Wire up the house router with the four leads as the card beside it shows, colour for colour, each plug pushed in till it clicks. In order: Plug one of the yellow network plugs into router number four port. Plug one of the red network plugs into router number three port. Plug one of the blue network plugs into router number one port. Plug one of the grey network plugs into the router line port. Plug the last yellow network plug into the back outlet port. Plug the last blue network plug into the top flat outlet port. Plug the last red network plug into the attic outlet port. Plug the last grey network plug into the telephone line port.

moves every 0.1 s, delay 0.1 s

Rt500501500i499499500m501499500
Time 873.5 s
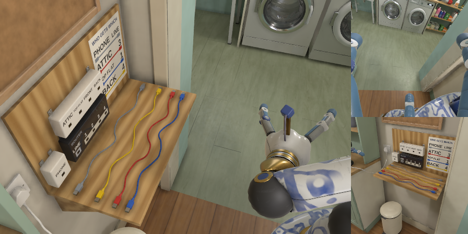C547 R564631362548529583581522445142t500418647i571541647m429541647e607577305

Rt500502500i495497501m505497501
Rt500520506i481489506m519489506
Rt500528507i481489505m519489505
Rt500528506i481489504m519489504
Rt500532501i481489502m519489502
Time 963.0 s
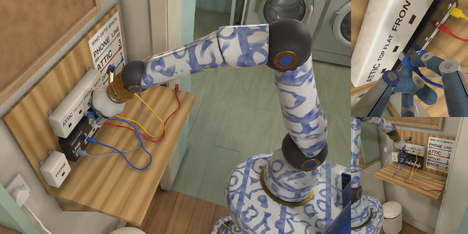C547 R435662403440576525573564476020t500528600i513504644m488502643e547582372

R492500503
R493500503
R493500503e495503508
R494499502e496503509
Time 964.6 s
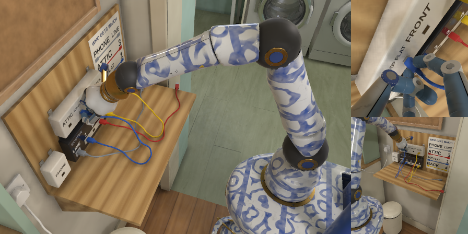C547 R429661405436572527569569478021t500528601i513507644m488505643e544584376

hold
hold
Rt500500499i499501498m501501498
Ri507504499m493504499
Ri508504498m492504498
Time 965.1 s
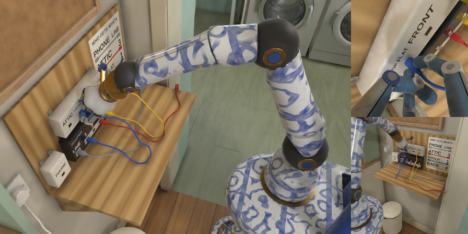C547 R428661405436572527569569478025t500528600i515509643m486508642e543584376

Rt500500501i508503498m492503498
Ri504502502m494503502
Rt500500502i499499503m500501504
Rt500500502i496498503m504499503
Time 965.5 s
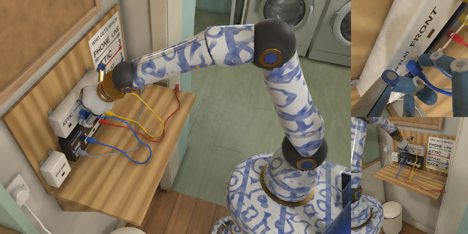C547 R428661406436572527569569478036t500528601i522512643m478511642e543585376

Ri497498503m504499503
hold
hold
hold
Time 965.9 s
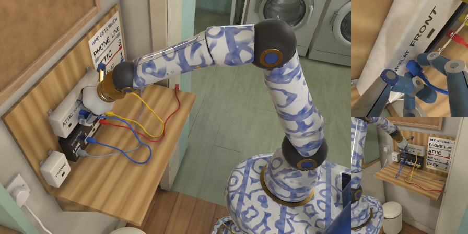C547 R428661406436572527569569478031t500528602i519511647m482511646e543585376

R501498500e503499505
R502495499e505498506
R505490499e508496506
R508487499e512495504
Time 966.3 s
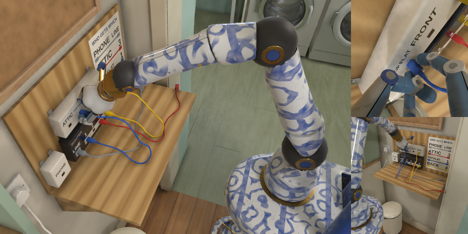C547 R429659405436572527569569478031t500528602i518511647m482511646e545584378

R512485505500502501500e515494503
R517485513500505501500e518493500
R524487525501510502500e520492497
R530491537501514503500e520492496
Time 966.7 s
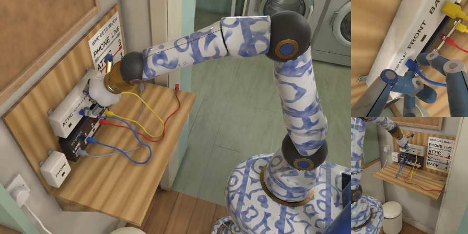C547 R437653413437570534564571472031t500528602i518510647m482511646e552581378

R534494545501516504500
R535495548501518504500
R535497548501519504500
R535500547501519504500
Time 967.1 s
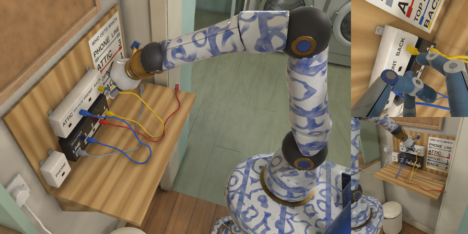C547 R450651430442566547553575460031t500528602i518510647m482510646e559578376

R535508542501519503500
R534516537502520502500
R533525532503521502500
R533531528503521501500
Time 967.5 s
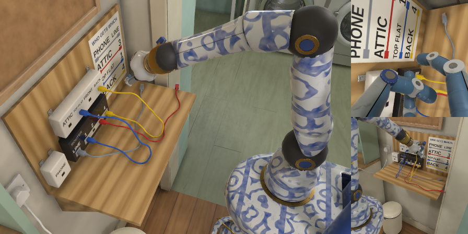C547 R465657446455563563537577449031t500528602i518510647m482510646e559578376

R533534527503522501500
R533535526503522501500
R533535526503522500500
R534536526502522500500e468514503
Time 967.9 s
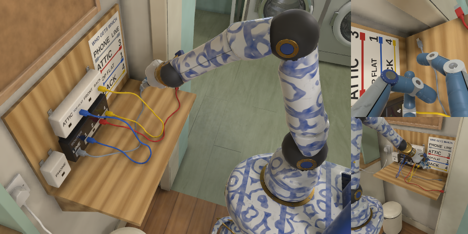C547 R480672458476561576519580443031t500528602i518510647m482511646e550582378

R534536527502522501500
R533536526503521501500
R529534524502519500500
R523531521501515500500
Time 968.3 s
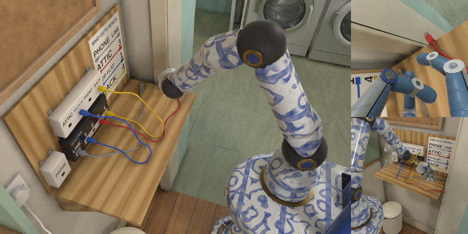C547 R495687468498558581501581442031t500528602i518510647m482511646e536589381

R515526516501510500500
R508521511501505500500
R503514507
R501508504
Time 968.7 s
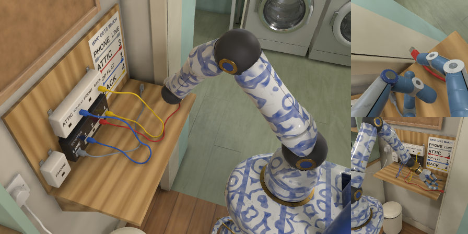C547 R499696474506557582495582443031t500528602i518510647m482511646e529595384

hold
hold
R500500500
hold
R500500501500501500500
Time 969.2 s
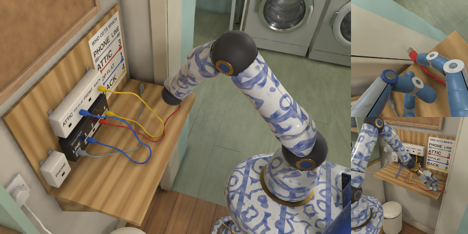C547 R499697474506557582495582443031t500528602i518510647m482511646e528596385

R500501503498503501500
R500503506496506502500
R499505511493510503500
R498507515491514505500
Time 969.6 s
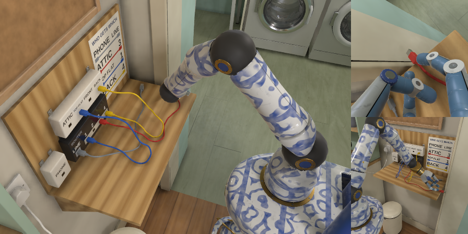C547 R499698477512562578488579440031t500528602i518510647m482511646e528597388

R499509515491514505500
R499509513492511505500
R500508509495506503500
R500507505
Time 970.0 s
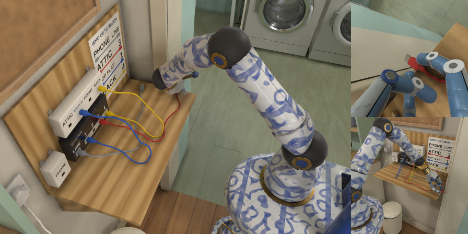C547 R499702482519570568473571435031t500528602i518510647m482511646e528600396

R500505502
R501503501
R501502501
hold
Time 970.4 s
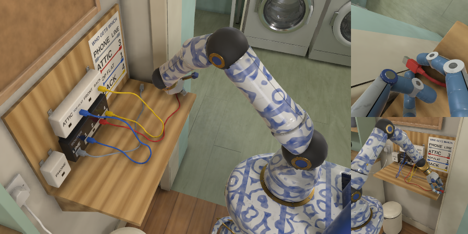C547 R499704483519571568473571435031t500528602i518510647m482511646e527601397

hold
Rm508495501
Rm516491491
Ri487493496m516491491
Ri483491491m516491490
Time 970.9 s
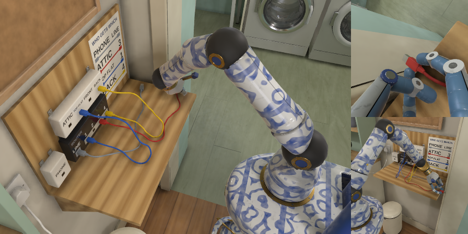C547 R499704483519571568473571435022t500528602i518508647m491502642e527601397

Ri483492491m516493489
Rm518497489
Ri487496493m517501490
hold
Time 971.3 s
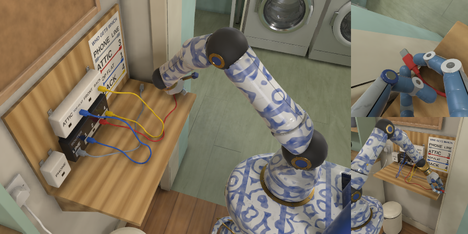C547 R499704483519571568473571435020t500528602i516506645m492497641e527601397

Rm516503492
Rt500500498i486495493m515503492
hold
hold
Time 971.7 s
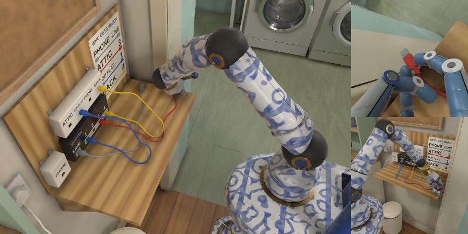C547 R499704483519570568473571435020t500528601i517506645m492498641e527601397

R500497499
R500494498
R500489494
R501485489500499500500
R504484476500496499500
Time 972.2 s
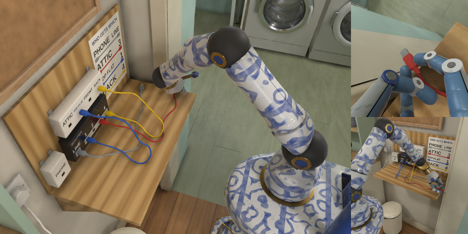C547 R499700480519570568474571434020t500528600i517506645m492498641e529598395

R507487463500493498500
R510489450501490498500
R513492443501489498500
R514493439501488497500
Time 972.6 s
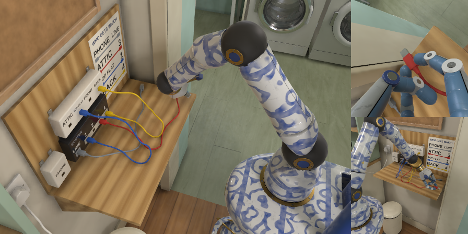C547 R502695464512569571483572433020t500528601i517506645m492498641e538589383

R512494439501489497500
R507496438500490497500
R500498437499491498500
R493499436498493498500
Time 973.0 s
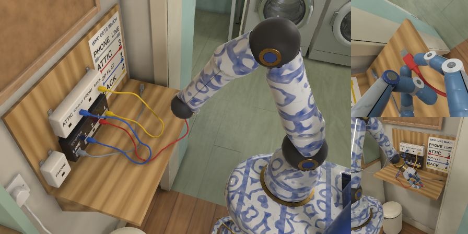C547 R505693438503568573496573432020t500528600i517506645m492498641e548582373

R487499435498494499500
R482496435498493499500
R478491438498490499500
R475485441498487499500
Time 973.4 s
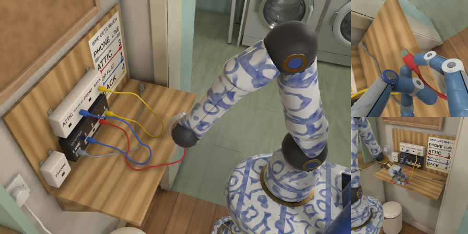C547 R499691412496570572504572431020t500528601i517506645m492498641e551581366

R471480442499484500500
R469476446499481500500
R468474450499480500500
R465470462500478500500
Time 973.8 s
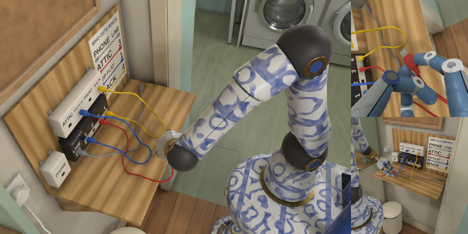C547 R485681386476571567524571433020t500528600i517506645m492498641e555580362

R461467476501477500500
R457464490501475501500
R455462500501474501500
R455463506501474501500
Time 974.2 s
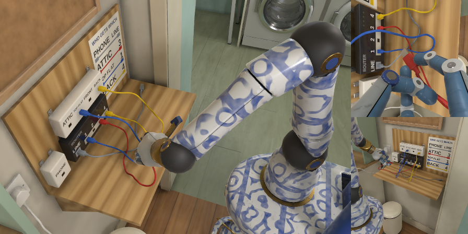C547 R467667380455570556545572446020t500528600i517506645m492498641e561578364

R457467507503474500500
R461477507505475498500
R465487508507477496500
R468497509510478494500
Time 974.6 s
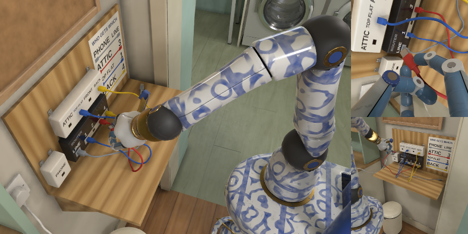C547 R452657382442569543560572466020t500528601i517506645m492498641e560578367

R470503509511478492500
R472506508511480493500
R474507509509483494500
R477509508507488496500
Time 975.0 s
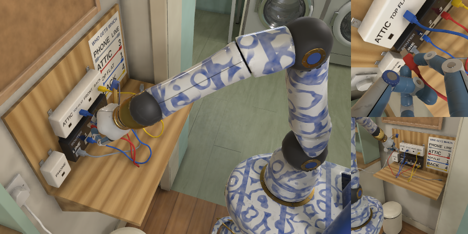C547 R438659385437569535574567500020t500528600i517506645m492498641e552580369

R481510507504493498500
R487508504
R493505503500499500500
R497502502
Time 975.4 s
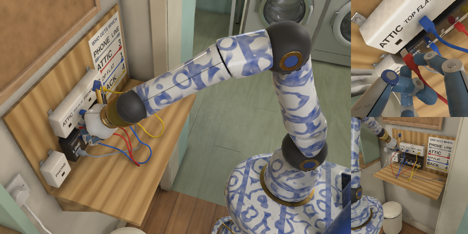C547 R432662387437570534575565507020t500528601i517506645m492498641e546583370

hold
hold
hold
R498500500
R496500501
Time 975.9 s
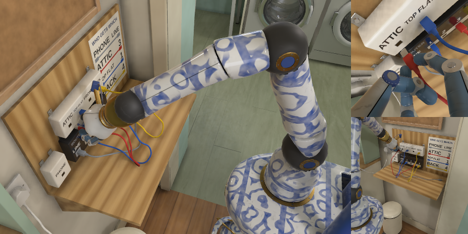C547 R432662388436570533575565507020t500528600i517506645m492498641e546583370

R495501502500500499500
R494501502
R494500503
R493500503
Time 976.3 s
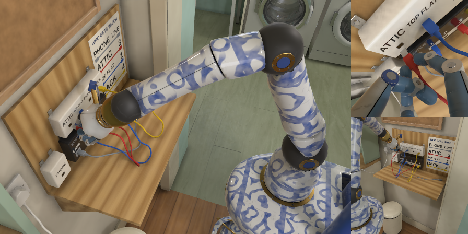C547 R430663388437570533576565507020t500528600i517506645m492498641e544584371

R493500502
R493500502
R494500502
R495499502
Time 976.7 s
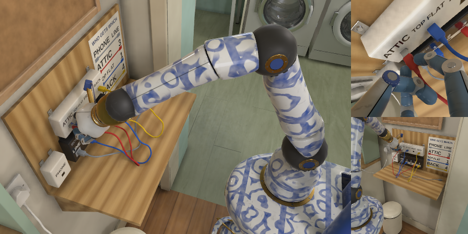C547 R427663389437570533576565507020t500528600i517507645m492498641e541585371

hold
hold
hold
hold
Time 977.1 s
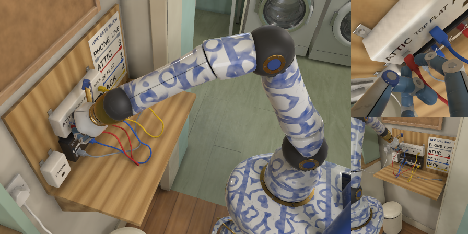C547 R426663390437570533576565507020t500528600i517507645m492499641e541585372

R497500501501500502500
R496500502502500504500
R493501503
R491501504501500502500
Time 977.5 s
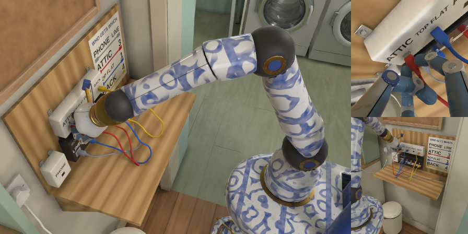C547 R426662390435568535574567508020t500528601i516508645m492499641e541586370

R491501504
R494501503
hold
hold
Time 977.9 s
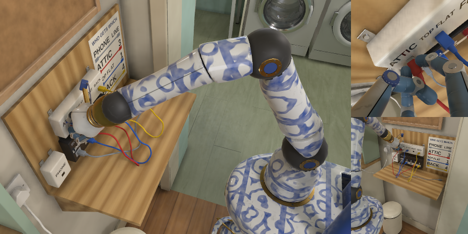C547 R423663390434567535573568508020t500528600i516509645m492499640e539586371

Rt500500501i504502500m495504502
Ri507504499m492504499
R498500502t500500502i509505499m492504499
Ri505503500m492504499
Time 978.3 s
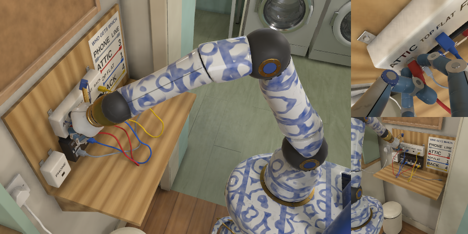C547 R423663391434567535573568508030t500528602i522513644m486502639e539587371

Ri499499502m491507505
Rt500500498i496497502m497506505
Ri495497502m501504504
Rm501503503
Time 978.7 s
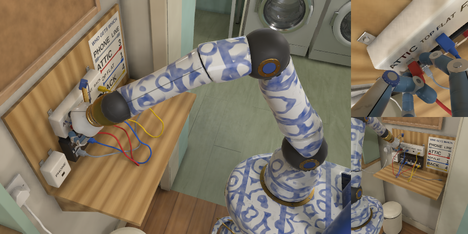C547 R423663391434567535573568508031t500528601i520511646m482509644e539587371

Rm501502503
hold
Rt500500501
hold
R500500500499500500500t500500502
R504500500495502502500
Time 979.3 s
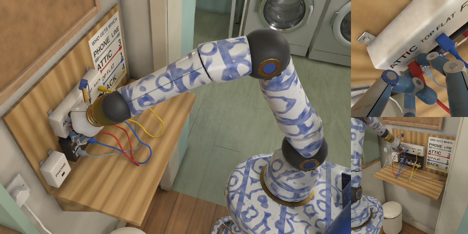C547 R423663391434567535573568508031t500528601i518511647m482511647e539587371

R508499500490504504500
R511498499486506506500
R512499499485507506500
R512499499486507506500
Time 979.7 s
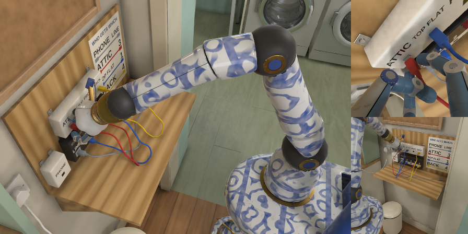C547 R427662390432567528568573490031t500528603i518511647m482511647e544584372

R511500499488506505500
R506500499492503503500
R502500500
hold
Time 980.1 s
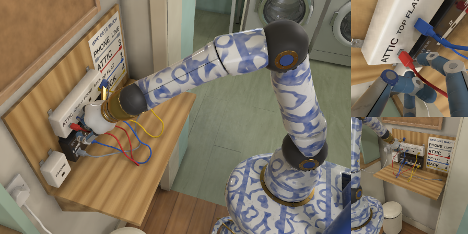C547 R430662390430567524563574478031t500528603i518511647m482511647e547583372

hold
Ri489493497m512493497
Ri484490491m516491491
Ri484491491m516491491
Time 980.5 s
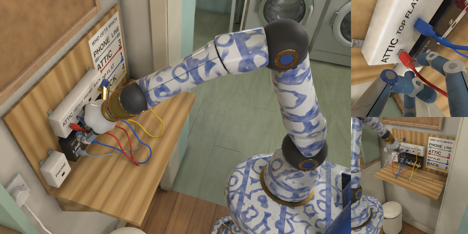C547 R429662390430567524563574478018t500528603i510506644m490506644e547583372

Ri485491489m515491489
Ri484494489m516493489
Ri483495489m516495489
hold
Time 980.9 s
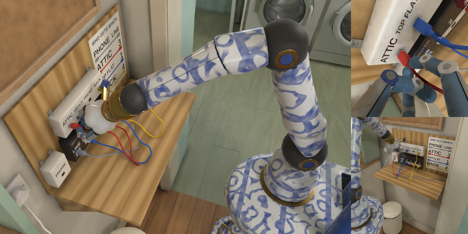C547 R430662390430567524563574478015t500528603i509502642m491502642e547583372

Rt500500498m516496490
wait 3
R497499501
R495499503
R491499504
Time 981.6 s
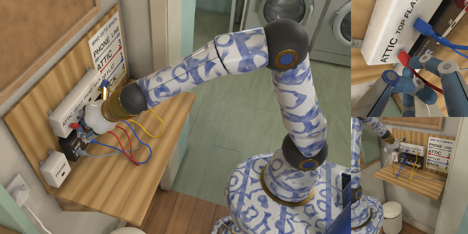C547 R429662390430567524563574478016t500528601i509504642m491503642e547583372

R488500505t500500502
R486501505
R486501505
R492500503t500500498
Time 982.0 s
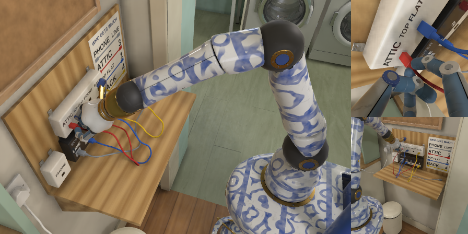C547 R427662391430567524564574478019t500528603i509508642m491507642e545584373

R495501502
R499501501
R502501500
R502500500
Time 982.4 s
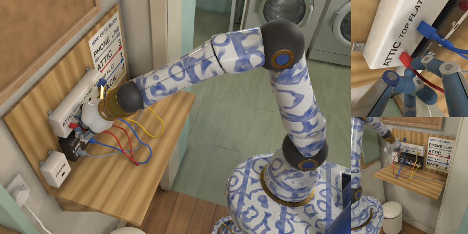C547 R428662390430567524563574478016t500528600i509504642m491504642e546583373

hold
hold
Rt500500502i501502499m500501498
Ri508505499m492504499
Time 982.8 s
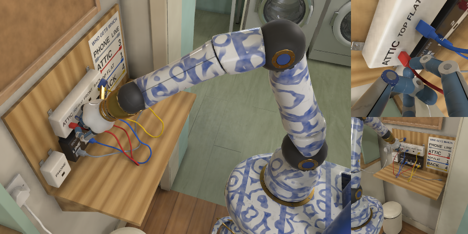C547 R428662391430567524563574478017t500528602i510504642m490504642e546583373

Rm492505499
Rt500500498i508504498m492504498
Ri508505503m493505503
Ri503502504m497503504
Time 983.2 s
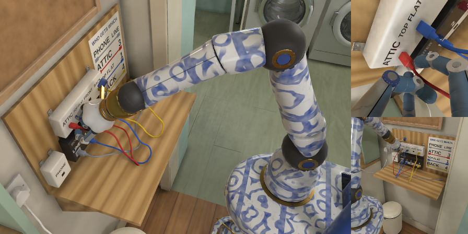C547 R428662391430567524563574478030t500528600i518509640m482509640e546583373

Ri498500503m501501503
Rt500500501i497499503m502500503
Ri499500503m501500503
Rt500500501
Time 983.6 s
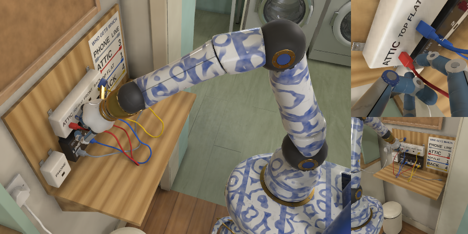C547 R428662391430567524563574478031t500528602i519510647m481510647e546583373

Rt500500502
hold
Rt500500501
R501497500
R503494499
R506489499
R509485500500501500500
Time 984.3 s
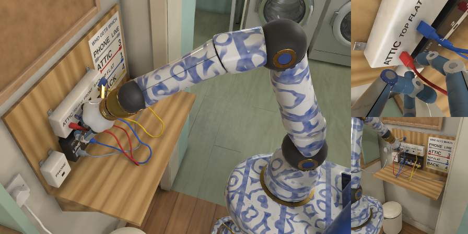C547 R429660390430567524563574478031t500528602i519510647m481510647e548582373

R513484508500503500500
R516485519501506500500
R521489535501510500500
R526492548500513501500
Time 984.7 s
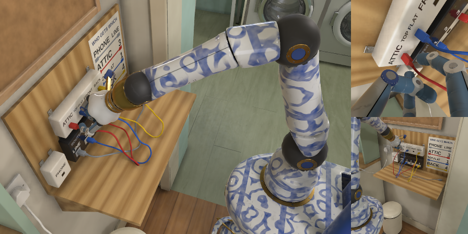C547 R436654398432566530561575473031t500528602i519510647m481510647e554580373

R529494555500515501500
R529495557501515501500
R527495556501515500500
R527497556501516500500
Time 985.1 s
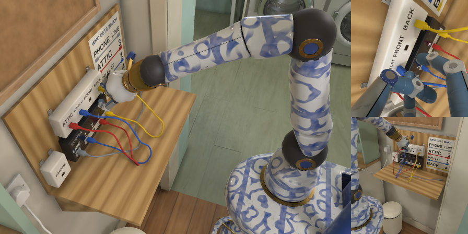C547 R448652421438565544553576462031t500528603i519510647m482510647e560578375

R526501556501517500500
R522509552500519500500
R515522546500522500500
R510533540499524500500e463512503
